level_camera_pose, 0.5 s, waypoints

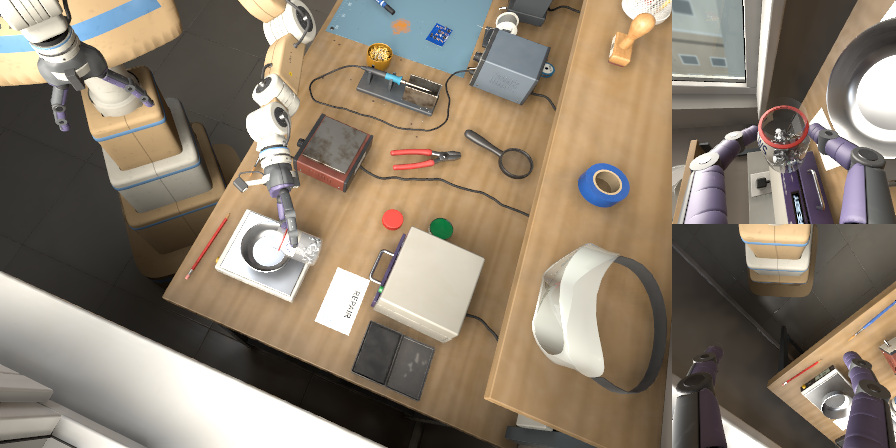R -387 634 481, 0 100 0, 92 0 38, 126, tips 0 -74 146, 0 74 147. L -55 752 283, 21 29 -93, -17 95 26, 49, tips 0 34 146, 0 -32 146. Camera 890, 4 92 39, 100 -4 0
R403658370500600500592500538126t500500500i500500500 L486688321521529407483595526049t500500500i500500500

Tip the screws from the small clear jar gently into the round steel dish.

L485690320522517404530593523035t500487498i500519496
